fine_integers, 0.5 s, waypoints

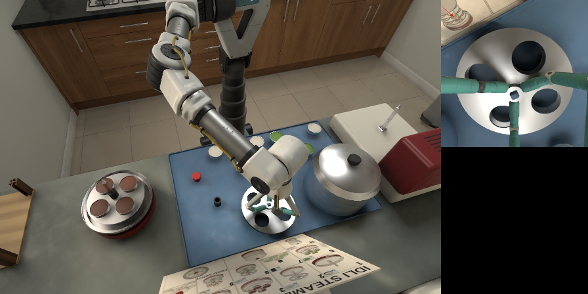R 684 -177 8, 0 0 -100, -87 -49 0, 19, tips 0 -15 166, 14 8 167, -14 8 167. Base. Camera 922 -424 734, -58 21 -79, 36 93 -1
68398,-17709,845,-27085,15881,7,1873,0,-1523,16623,1384,765,16715,-1429,773,16699,0,0,0

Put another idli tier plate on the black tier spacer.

68398,-17709,2845,-27051,15891,2,415,0,-733,16205,248,142,16063,-205,138,16041,3,46,1
